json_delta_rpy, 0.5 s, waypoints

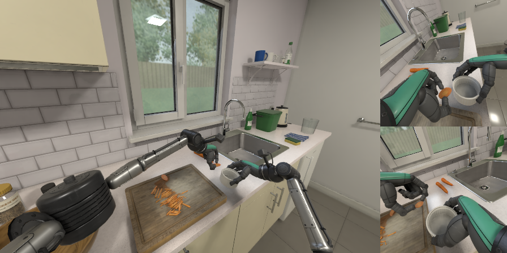R 607 -206 87, 9 76 -64, 99 -12 0, 78, tips 16 2 125, 20 94 125, 4 94 125, -13 89 121, -28 91 108. L 629 -140 124, -11 -31 -94, -89 45 -4, 10, tips 17 -28 106, 18 -64 108, 6 -43 68, -10 -41 61, -21 -41 55. Camera 125 -3 492, 95 -3 -32, -3 -100 0

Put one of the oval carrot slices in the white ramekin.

{"right": {"position": {"x": -0.1, "y": -0.3, "z": 0.4}, "grip": 0.65, "thumb": {"thumb_x": 0.0, "thumb_y": 41.0, "thumb_z": -6.0}, "index": {"index_x": 0.0, "index_y": -25.0, "index_z": 0.0}, "middle": {"middle_x": 0.1, "middle_y": -12.4, "middle_z": -1.2}, "ring": {"ring_x": 1.3, "ring_y": -5.1, "ring_z": -0.1}}, "left": {"position": {"x": -18.4, "y": -57.9, "z": -12.6}, "rotation": {"roll": -7.1, "pitch": 6.0, "yaw": 11.4}, "grip": 0.08, "thumb": {"thumb_x": -0.2, "thumb_y": -0.6, "thumb_z": -0.8}, "index": {"index_x": 0.3, "index_y": 2.7, "index_z": -1.2}, "middle": {"middle_x": 0.0, "middle_y": 0.0, "middle_z": -0.1}, "ring": {"ring_x": -0.1, "ring_y": -0.1, "ring_z": -0.2}, "little": {"little_x": 0.3, "little_y": 0.0, "little_z": -0.1}}}
